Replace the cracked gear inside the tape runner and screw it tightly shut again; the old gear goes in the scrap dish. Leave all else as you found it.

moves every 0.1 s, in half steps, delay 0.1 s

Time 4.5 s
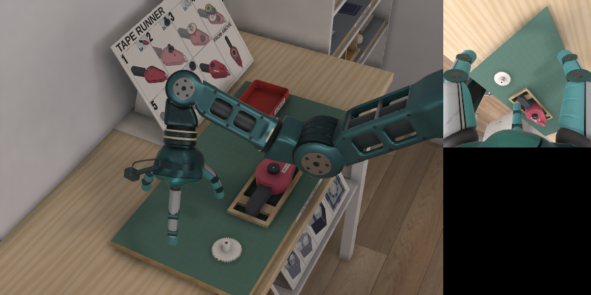C542 R474734468493600501509500600148t500416653i573542653m427542653e540695466

hold
R500494500
R500482500e500482500
R500464500e500464500
R500452500e500454500
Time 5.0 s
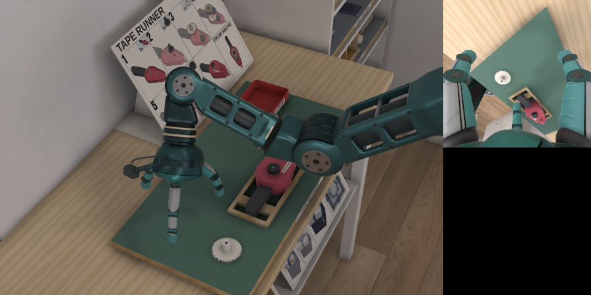C542 R474731468493600501509500600148t500416653i573542653m427542653e540694466

R500448500e499454502
R500450500e499456502
R500456500e500458500
R500462500e500460500
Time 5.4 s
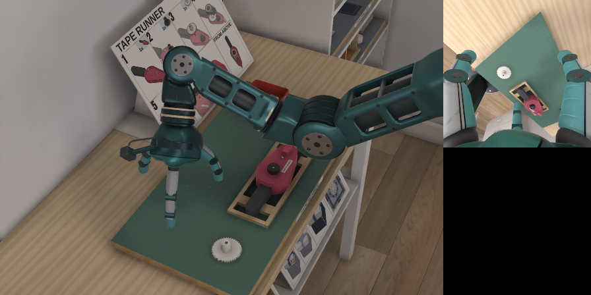C542 R474720468493600501509500600148t500416653i573542653m427542653e540684466

R500470500e503462500
Re503476500
hold
hold
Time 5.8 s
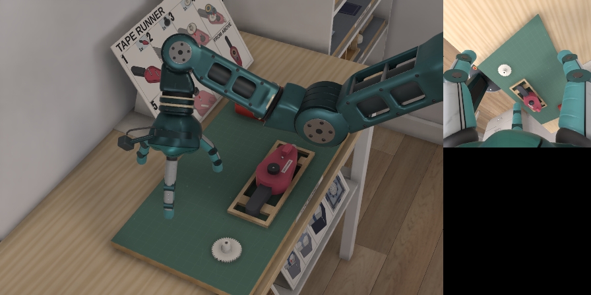C542 R474716468493600501509500600148t500416653i573542653m427542653e540676466

hold
hold
R505498504500502503500t500502500i498499500m502499500
R508498506501506508500t500508500i493496500m507496500
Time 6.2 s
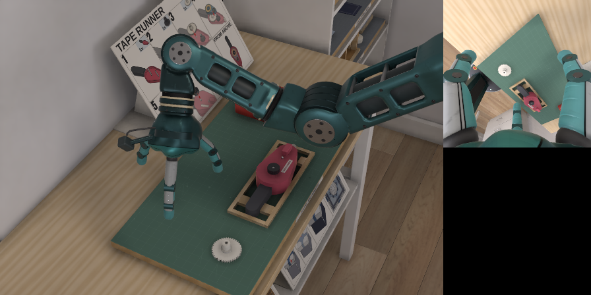C542 R474715468492600501510500600148t500416653i572542653m428542653e541677466

R514502511502510514500t500512500i490494500m510494500
R519504515502514520500t500510500i491495500m509495500
R522504517503518525500t500508500i491495500m509495500
R526504518503520528500t500505500i491495500m509495500
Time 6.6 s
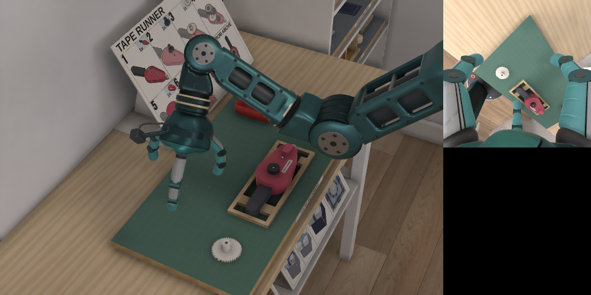C542 R477716470481598503518500598126t500429653i562536653m438536653e547683465

R528506520502522530500t500505500i491495500m509495500
R527506521500522528500t500506500i491495500m509495500
R527508524500522528500t500507500i491495500m509495500
R527508524499522530500t500508500i490494500m510494500
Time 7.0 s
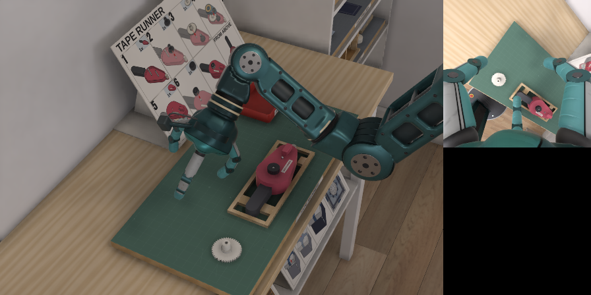C542 R482717475461592509533505594104t500436653i551529653m449529653e562695463

R530508524499524530500t500508500i490494500m510494500
R530508524500524528500t500508500i490494500m510494500
R531510525499524527500t500508500i490494500m510494500
R532512528496524528500t500508500i489494500m511494500
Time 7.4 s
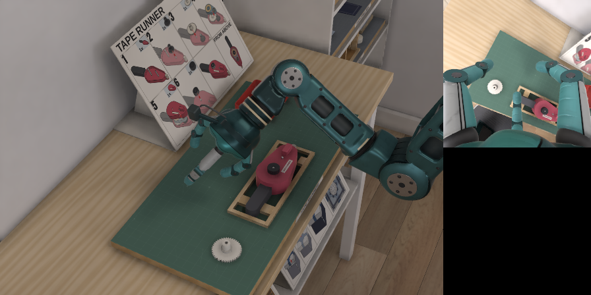C542 R489719481443580518549516586075t500448653i537521653m463521653e582704457

R533512529495526526500t500511500i489494500m511494500
R535514530494528523500t500512500i490494500m510494500
R538516533491528521500t500512500i495497500m505497500
R540518534488530518500t500513499i496498499m504498499
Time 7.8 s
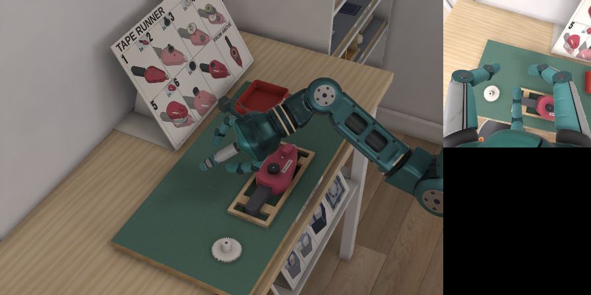C542 R495721487434571526560528575051t500460653i526515653m474515653e593706452

R538518535486532512500t500504499i494496498m506496498
R538520535483532505500t500514495i480488491m520488491
R535522536482530501500t500504500i500500501m500500501
R534522535480528497500i506503502m494503502
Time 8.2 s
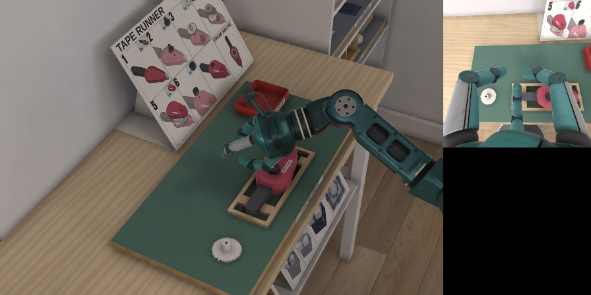C542 R505725496437570533574542553021t500475650i514508649m486508649e603707445

R531520532479528491500
R529520528477528487500t500500501
R524518524477526484500
R523520523477524484500
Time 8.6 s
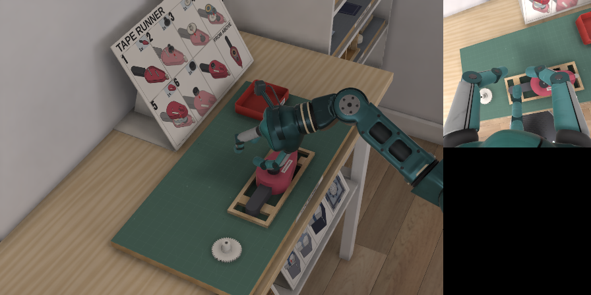C542 R511730502450581531586542529038t500473652i523514652m477513652e602707446

R520520523478524483500
R518520522478524480500
R518522519478522480500
R518522519478522480500
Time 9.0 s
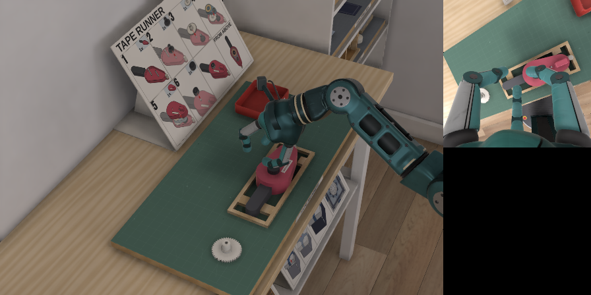C542 R516735507466591524594533507038t500473653i524514652m476514652e597707450

R516522518479522478500
R513522516479520478500
R512524514479520478500
R510524516479520478500
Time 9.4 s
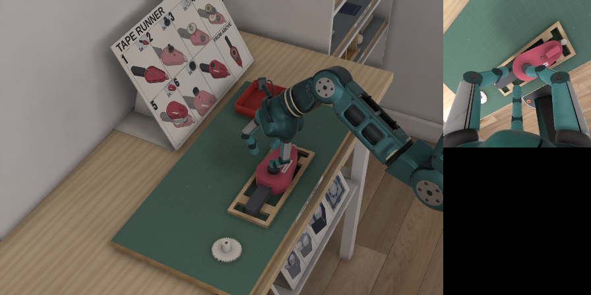C542 R520740510485598512598517488038t500473653i524514652m476514652e591706457

R507520513482520481500
R507518511485516483500
R506514505490512487500
R505508504493508492500
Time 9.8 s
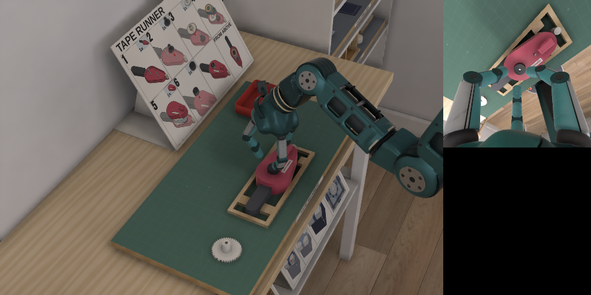C542 R522745512498600501597502474038t500473653i524514652m476514652e586704462

hold
R502502501500500497500
R500500500
R498500499500500500500
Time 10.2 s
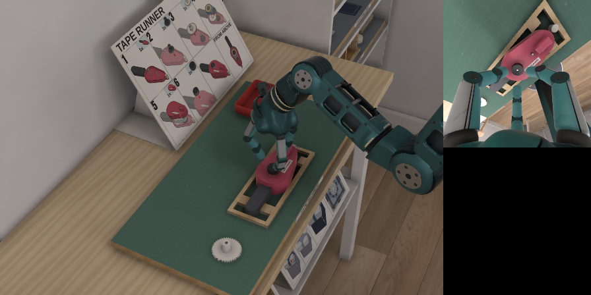C542 R522745512500600500596500473038t500473653i524514652m476514652e585703463

hold
R500508500
R502518501
R502526501
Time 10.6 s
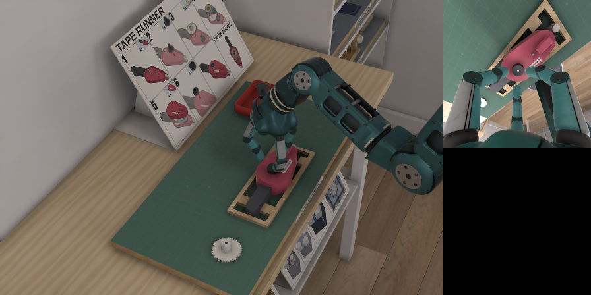C542 R522747512500600500596500473038t500473653i524514652m476514652e585703463

R502530501t500503500i498499500m502499500
R500528503t500509500i493496500m507496500
R500522500t500511500i490494500m510494500
Rt500503499i497498499m503498499
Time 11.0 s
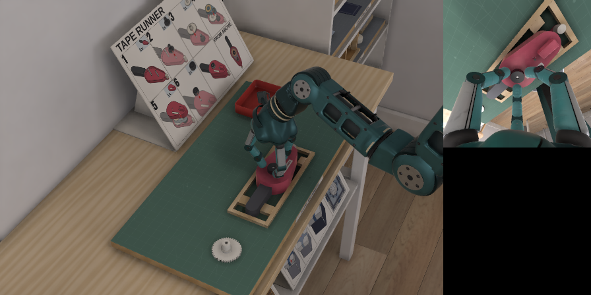C542 R522752513500600500596500473028t500479653i520511652m480511652e586704462

R500502500t500506497i493496496m508495496
Rt500511494i486492492m514492492
Rt500514494i483490491m517490491
R500500500500494500500t500513494m517490491
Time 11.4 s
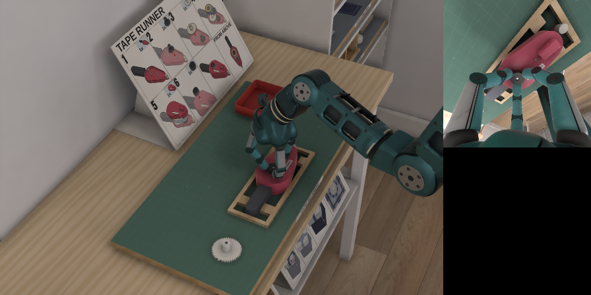C542 R522753512500600500596500473022t500482652i517510651m483510652e586704462

R500500500500460500500
R500500500500424500500
R499502502500408500500
R499502502500404500500
